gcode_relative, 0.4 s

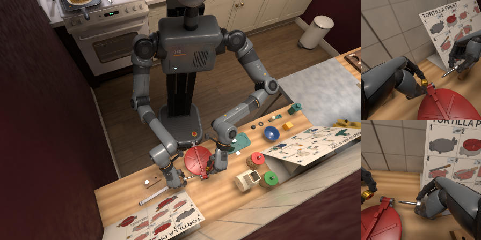R 655 -100 83, -8 48 -87, 99 -4 -11, 6, tips 17 30 123, 25 60 125, 6 45 63, -14 43 56. L 624 36 112, 10 -35 -93, -100 -3 -9, 5, tips 16 -31 123, 25 -62 126, 6 -44 67, -13 -42 60. Base. Camera 809 -174 1070, -44 10 -89, 14 99 4

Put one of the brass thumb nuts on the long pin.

T1 G91 G1 X3.0 Y16.2 Z-27.4 A5.9 B5.9 C-4.6 S0.0
T2 G91 G1 X18.9 Y33.8 Z-34.1 A-14.3 B10.5 C10.0 S0.0
